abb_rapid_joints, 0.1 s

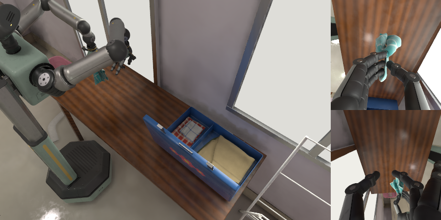R joints 119 37 -119 100 -73 23 -28, 547 -213 358, -1 7 -100, -100 2 1, 27, tips 0 -23 145, 23 102 129, 0 21 146, -23 101 131. L joints 104 13 -110 103 -70 9 4, 476 17 261, 0 -2 -100, 100 9 0, 0, tips 0 10 145, 23 -8 147, 0 -8 147, -23 -8 147. Torso joints 852. Base. Camera -194 -1165 1452, 46 39 -80, 64 -76 0
T_ROB_R: MoveAbsJ [119.3,37.4,-118.7,100.1,-72.8,23.0,-28.3], vmax, fine, tool0;
T_ROB_R: g_MoveTo 26.7;
T_ROB_R: Set_thumb [0.0,-22.9,144.8];
T_ROB_R: Set_index [23.0,102.3,129.4];
T_ROB_R: Set_middle [0.0,21.5,146.4];
T_ROB_R: Set_ring [-23.0,100.9,130.8];
T_ROB_L: MoveAbsJ [103.7,13.3,-109.9,103.1,-69.8,8.9,4.4], vmax, fine, tool0;
T_ROB_L: g_MoveTo 0.1;
T_ROB_L: Set_thumb [0.0,9.9,145.0];
T_ROB_L: Set_index [23.0,-7.7,146.5];
T_ROB_L: Set_middle [0.0,-7.9,147.1];
T_ROB_L: Set_ring [-23.0,-7.8,146.7];
Set_torso [852.1];
Set_base [0.0,0.0,0.0];

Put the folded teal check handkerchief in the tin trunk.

T_ROB_R: MoveAbsJ [119.2,37.4,-118.7,100.1,-72.7,22.8,-28.2], vmax, fine, tool0;
T_ROB_R: g_MoveTo 26.8;
T_ROB_R: Set_thumb [0.0,-23.8,144.7];
T_ROB_R: Set_index [23.0,102.6,129.2];
T_ROB_R: Set_middle [0.0,21.8,146.7];
T_ROB_R: Set_ring [-23.0,103.2,128.5];
T_ROB_L: MoveAbsJ [105.0,13.0,-111.1,103.5,-68.6,9.8,6.9], vmax, fine, tool0;
T_ROB_L: g_MoveTo 0.0;
T_ROB_L: Set_thumb [0.0,7.5,144.0];
T_ROB_L: Set_index [23.0,-8.1,146.8];
T_ROB_L: Set_middle [0.0,-3.5,145.3];
T_ROB_L: Set_ring [-23.0,-7.4,146.6];
Set_torso [853.3];
Set_base [0.0,-0.2,0.0];
